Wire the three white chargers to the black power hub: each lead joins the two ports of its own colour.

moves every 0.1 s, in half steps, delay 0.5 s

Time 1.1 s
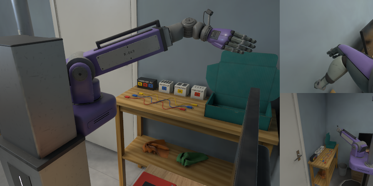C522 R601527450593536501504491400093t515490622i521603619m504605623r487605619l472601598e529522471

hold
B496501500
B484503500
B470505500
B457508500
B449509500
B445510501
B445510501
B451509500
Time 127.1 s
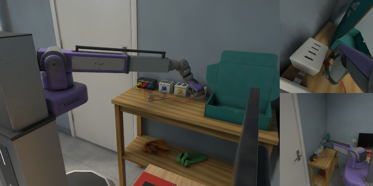C522 R588624543504597522583509445000t515536604i519559604m507533570r492529564l482531557e538570536

R501502504t499500500i499500500m500500501r500500501l501500500
R500502503t499499500i500501500r499500500l499500500
R499502501r500500499l499500500
Rt501499500i500500499r500500499l501500500
Rt501498500i500501500l501500500
R499500499501500501500t500494500i499504501r500500501l501500501
Rt501492499i499507501m500501507r500501505l501499505
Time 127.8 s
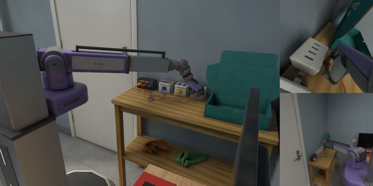C522 R588624543504597522583509445000t514536604i518561604m507533570r492529565l482530557e538570536

R497498494t502495500m500502507r500501506l500501509
R496498493i500502500m499502511l500501506
R496498493t502501500m499502508r500500506l500502508
R496498496m499502505r499500505
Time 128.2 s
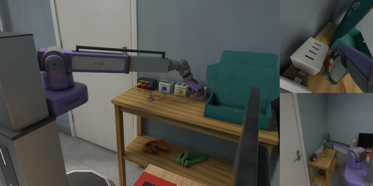C522 R588624543503597522583510446000t515533604i518562604m507533571r492529564l482530557e538570536

R497498497m500501503r499500505l500501506
Rm500501503r499501503l500501502
Rr500501502l500501502
Rm500501502
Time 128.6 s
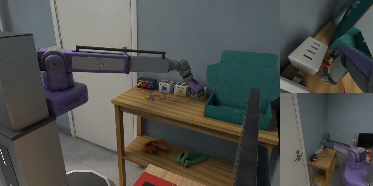C522 R588624542503597523583510446008t517528604i518567605m506535582r492530572l482531565e537570535

hold
Rl501500501
Rm500500501
hold
hold
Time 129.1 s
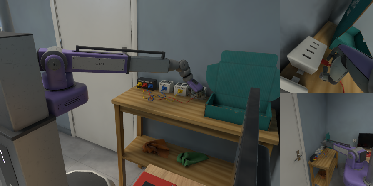C522 R587624542503597523583510446008t517529604i518567605m506536587r491531578l482532570e537570534

R497480497t500496500i499503500
R496464496t500493501i499507500
R494458492t499492501i499508500
R493460487t499495501
R489460480
R482462473
R476460462
R472456455
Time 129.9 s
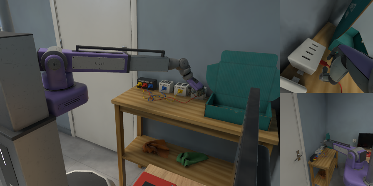C522 R587619541503597523583510446017t517523605i517573605m506536587r491531578l482532571e537565534

R472454452
R473454453
R477464463
R484474473
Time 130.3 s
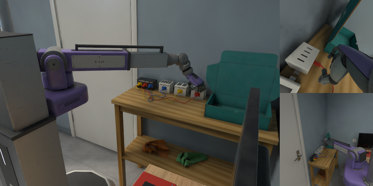C522 R584612536503597523583510446021t517521605i517576605m506536587r491531578l482532571e533558529

R491486486
hold
hold
hold
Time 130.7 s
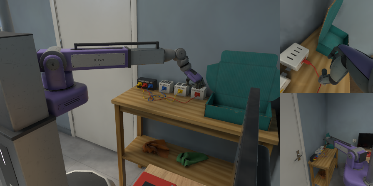C522 R579603527503597523583510446021t516521605i517576605m506536587r491531578l482532571e527551520

hold
hold
hold
hold
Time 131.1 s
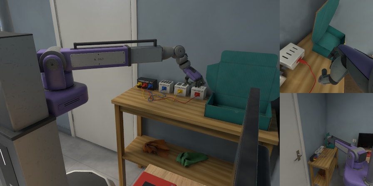C522 R577601524503597523583510446021t516521605i517576605m506536587r491531578l482532571e526550519

hold
hold
hold
hold
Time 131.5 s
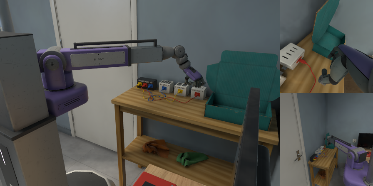C522 R577601524503597523583510446021t516521605i517576605m506536587r491531578l482532571e526550519

hold
hold
hold
hold
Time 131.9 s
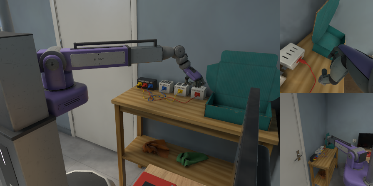C522 R577601524503597523583510446021t516521605i517576605m506536587r491531578l482532571e526550519

done
